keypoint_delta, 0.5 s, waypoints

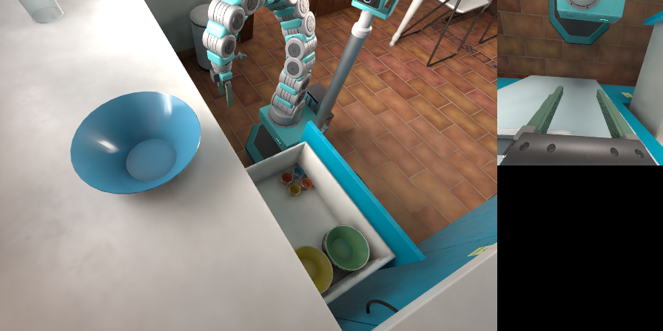R -64 695 693, 4 100 -1, 46 -3 -88, 67. Camera 1418, 3 87 49, 100 -4 0

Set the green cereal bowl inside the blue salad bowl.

R594491360579497432529484514
